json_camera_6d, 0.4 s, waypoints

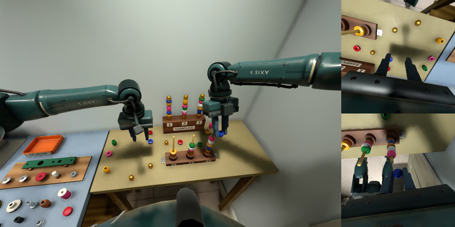R 180 67 470, 12 94 31, 96 -19 22, 24. L -119 95 517, 1 76 65, -99 8 -8, 38. Base. Camera 1328, 0 -76 -65
{"right": {"position": [0.180, 0.067, 0.470], "rotation": [-0.266, -0.269, 0.926, 0.957, -0.191, 0.219], "gripper": 0.024}, "left": {"position": [-0.119, 0.095, 0.517], "rotation": [0.108, 0.650, -0.752, -0.994, 0.075, -0.078], "gripper": 0.038}, "base": [0.000, 0.000, 0.000]}

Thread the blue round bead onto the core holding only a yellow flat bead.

{"right": {"position": [0.092, 0.054, 0.459], "rotation": [-0.028, -0.285, 0.958, 1.000, -0.020, 0.023], "gripper": 0.018}, "left": {"position": [-0.210, 0.131, 0.554], "rotation": [0.109, 0.650, -0.752, -0.994, 0.074, -0.081], "gripper": 0.038}, "base": [0.000, 0.000, 0.000]}
